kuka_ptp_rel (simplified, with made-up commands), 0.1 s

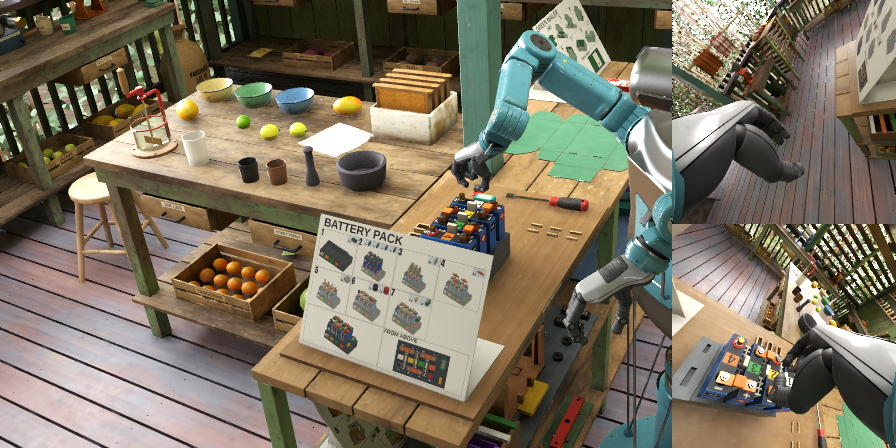R joints 138 27 -114 105 95 -102 125, 485 -192 1125, -3 -1 -100, 51 -86 -1, 7, tips 17 31 107, 18 63 108, 7 44 74. L joints 6 106 30 105 99 -77 24, 449 431 1195, 0 0 -100, -100 -1 0, 43, tips 15 -18 125, 21 -76 126, 5 -76 126. Torso joints 287. Base. Camera 882 1382 2036, -4 -86 -51, -98 12 -12

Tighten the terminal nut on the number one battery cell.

R: PTP_REL {A1 -0.25, A2 0.34, A3 0.32, A4 -0.38, A5 0.87, A6 -0.31, A7 -2.50}
R: GRIP(6.7)
